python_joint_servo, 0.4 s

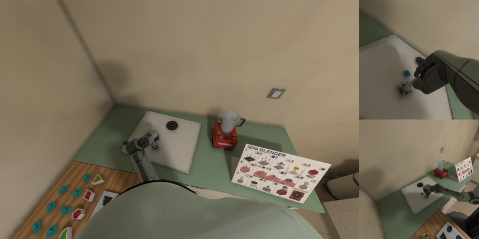R joints -4 4 109 -36 -81 47, 595 -82 120, 12 -13 -98, 65 -74 17, 10, tips 20 41 148, 31 71 150, 8 69 150, -13 49 73. Torso joints 766. Base. Head -29 49. Camera 98 -37 893, 57 -31 -76, -48 -88 0
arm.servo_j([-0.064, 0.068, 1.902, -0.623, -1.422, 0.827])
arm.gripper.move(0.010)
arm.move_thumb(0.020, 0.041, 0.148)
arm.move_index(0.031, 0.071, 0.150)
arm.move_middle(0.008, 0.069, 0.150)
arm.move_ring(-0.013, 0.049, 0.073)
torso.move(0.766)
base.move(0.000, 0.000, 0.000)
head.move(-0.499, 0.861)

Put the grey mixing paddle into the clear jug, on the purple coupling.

arm.servo_j([-0.064, 0.088, 1.956, -0.617, -1.482, 0.784])
arm.gripper.move(0.000)
arm.move_thumb(0.021, 0.050, 0.145)
arm.move_index(0.030, 0.067, 0.149)
arm.move_middle(0.008, 0.065, 0.148)
arm.move_ring(-0.013, 0.050, 0.068)
